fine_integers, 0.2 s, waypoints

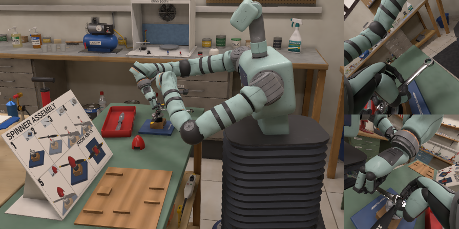R 494 -65 96, -41 -1 -91, -4 100 0, 3, tips 15 28 90, 15 51 92, 6 36 62. L 424 -72 87, -7 -5 -100, 3 100 -6, 3, tips 17 -27 91, 17 -48 92, 5 -38 53. Base. Camera 416 1499 683, 1 -93 -36, -100 -1 -1
49380,-6485,9561,510,-27234,39,331,1473,2772,9044,1497,5089,9155,554,3637,6250,42375,-7155,8738,-520,-30749,843,347,1673,-2679,9060,1660,-4809,9239,498,-3763,5300,0,0,0

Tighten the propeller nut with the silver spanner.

49367,-6437,9336,508,-27302,77,322,1454,2794,8969,1444,5101,9156,549,3623,6190,42424,-7125,8701,-538,-30748,838,7,1668,-3478,8661,1728,-3931,8676,498,-3765,5291,11,-3,1
